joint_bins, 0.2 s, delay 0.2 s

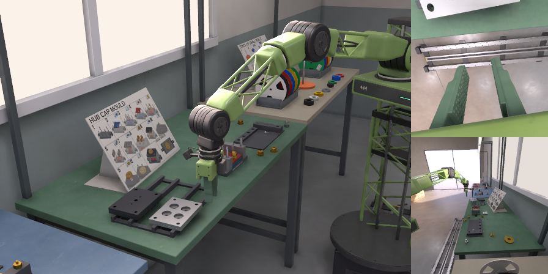R joints -7 74 43 1 63 63, 1158 146 106, -1 1 -100, -82 -57 0, 33. Torso joints 816. Base. Camera 1864 1135 788, -53 -76 -37, -82 58 -2

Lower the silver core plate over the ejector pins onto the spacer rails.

128 128 128 128 128 128 80 128 130 129 128
